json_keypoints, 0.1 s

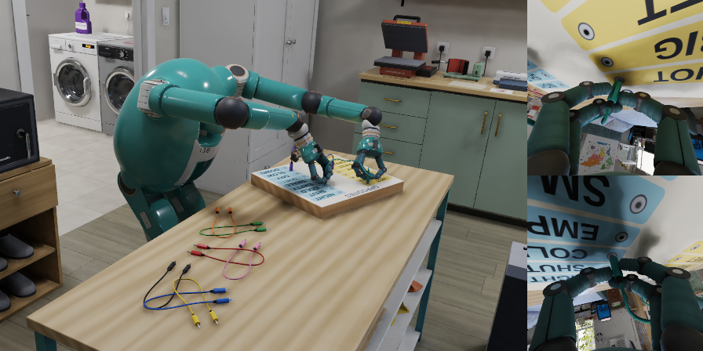R 588 42 64, 54 17 -82, -4 98 18, 0, tips 0 -11 129, 12 12 131, -12 -2 127. L 699 147 65, 25 -55 -80, 75 63 -21, 0, tips 0 12 130, 12 -12 133, -12 3 126. Base. Camera 1199 -1539 705, -45 82 -35, 87 49 6
{"right": {"points": [522.5, 21.9, 162.5, 588.0, 32.1, 62.0, 587.3, 51.8, 65.5], "thumb": [0.0, -11.4, 129.4], "index": [11.5, 12.3, 131.4], "middle": [-11.5, -1.5, 126.7]}, "left": {"points": [669.1, 212.8, 160.1, 706.1, 152.9, 62.5, 691.2, 140.3, 66.6], "thumb": [0.0, 11.7, 129.7], "index": [11.5, -11.9, 132.6], "middle": [-11.5, 2.6, 126.4]}, "base": [0.0, 0.0, 0.000]}

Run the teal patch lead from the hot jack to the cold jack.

{"right": {"points": [523.2, 21.9, 159.8, 588.8, 27.8, 58.5, 587.7, 55.9, 63.5], "thumb": [0.0, -16.9, 129.4], "index": [11.5, 18.3, 131.4], "middle": [-11.5, 8.0, 127.2]}, "left": {"points": [669.4, 213.0, 157.1, 709.3, 155.8, 58.4, 688.2, 137.8, 64.4], "thumb": [0.0, 17.1, 129.7], "index": [11.5, -18.0, 132.1], "middle": [-11.5, -7.5, 127.4]}, "base": [0.1, 0.0, 0.000]}
